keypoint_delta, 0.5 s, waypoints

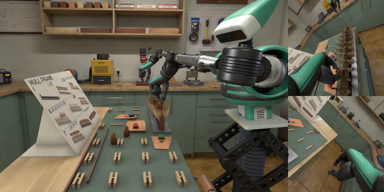R 6 162 1413, 0 100 0, -98 0 -21, 4, tips 15 33 124, 16 61 125, 6 44 74, -10 40 66, -21 39 60. L 77 200 913, -2 100 -1, 57 1 -82, 3, tips 15 -33 124, 16 -58 125, 7 -45 63, -10 -42 56, -22 -42 51. Base. Camera 335, 0 19 98, 100 -1 0

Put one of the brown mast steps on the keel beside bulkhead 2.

R500500500495500499504500501t500500500i500500500m500500500r500500499l500500500 L500518500498500503503500496t502488496i502511496m500500501r500499500l500500500 B500500500
